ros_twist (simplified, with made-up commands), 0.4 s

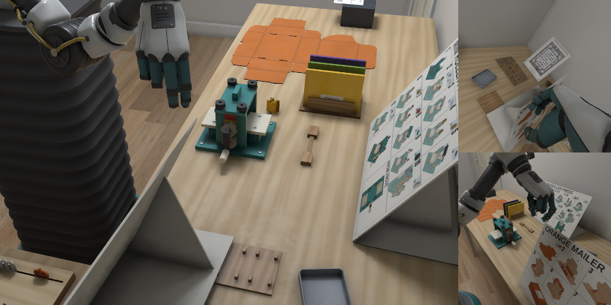R 532 -430 319, 0 0 -100, 34 -94 0, 30, tips 15 24 124, 24 70 125, 6 69 125, -10 41 66, -21 39 60. Base. Camera 770 -1069 720, -19 77 -61, 97 23 -1

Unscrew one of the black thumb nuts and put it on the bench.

twist: {linear: {x: -0.001, y: -0.002, z: 0.000}, angular: {x: -0.01, y: 0.00, z: 0.00}}
gripper: {position: 0.030}
thumb: {thumb_x: 0.000, thumb_y: 0.000, thumb_z: 0.000}
index: {index_x: 0.000, index_y: 0.000, index_z: 0.000}
middle: {middle_x: 0.000, middle_y: 0.000, middle_z: 0.000}
ring: {ring_x: 0.000, ring_y: 0.000, ring_z: 0.000}
little: {little_x: 0.000, little_y: 0.000, little_z: 0.000}
cmd_vel: {linear: {x: -0.070, y: 0.217}, angular: {z: 0.396}}
